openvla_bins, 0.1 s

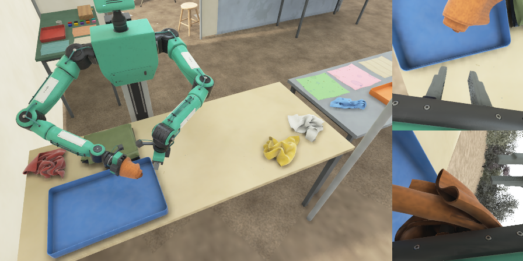R -288 203 1137, 90 44 -7, 33 -76 -56, 4. L -182 153 1102, -24 67 70, 2 -72 69, 36. Base. Camera 1870, -2 -70 -72

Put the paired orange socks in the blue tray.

128 138 129 129 121 133 1 127 136 132 128 124 125 70 128 128 128
